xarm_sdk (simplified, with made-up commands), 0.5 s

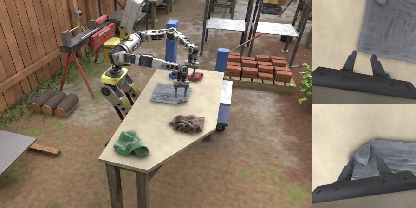R 536 -179 817, 5 -13 -99, -93 -36 0, 56. L 560 27 874, 0 -21 -98, -100 -2 0, 40. Base. Camera 831 -1738 1803, -25 79 -56, 95 30 1
right.set_servo_cartesian([535.5, -179.2, 816.6, -179.7, -8.0, -68.7])
right.set_gripper_position(431)
left.set_servo_cartesian([559.8, 27.2, 874.4, 179.9, -11.9, -88.9])
left.set_gripper_position(309)
base.move(0.0, 0.0, 0.0)

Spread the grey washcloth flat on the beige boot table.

right.set_servo_cartesian([531.3, -163.8, 802.1, -180.2, -1.6, -56.7])
right.set_gripper_position(384)
